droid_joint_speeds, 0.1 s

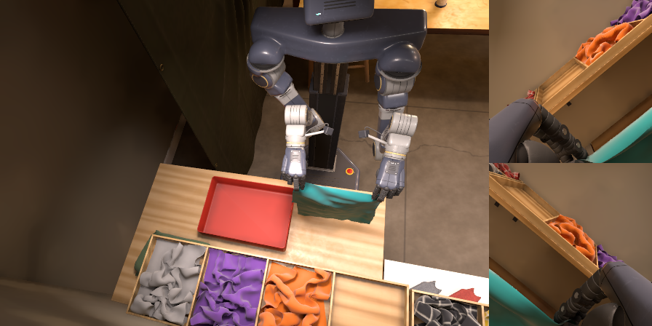R joints -71 36 41 128 -36 -89 -6, 449 -41 407, 37 4 -93, 92 11 38, 0, tips 14 38 124, 24 47 125, 6 49 125, -10 43 56, -22 42 51. L joints 18 26 -10 136 15 -102 -1, 447 205 408, 38 -4 -93, -92 9 -38, 0, tips 17 -36 124, 24 -47 125, 6 -45 124, -10 -43 56, -22 -42 51. Torso joints 706. Base. Camera 860 39 1436, -40 -24 -88, -22 96 -16

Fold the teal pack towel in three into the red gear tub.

[0.15, -0.04, 0.04, 0.14, 0.13, 0.11, -0.10, 1.00, 0.000, 0.000, 0.000, 0.000, 0.000, 0.000, 0.000, 0.000, 0.000, 0.000, 0.000, 0.000, 0.000, 0.000, 0.000, -0.19, 0.02, -0.12, 0.03, -0.20, 0.16, 0.16, 0.99, 0.000, 0.000, 0.000, 0.000, 0.000, 0.000, 0.000, 0.000, 0.000, 0.000, 0.000, 0.000, 0.000, 0.000, 0.000, 0.000, 0.000, 0.000, 0.00]
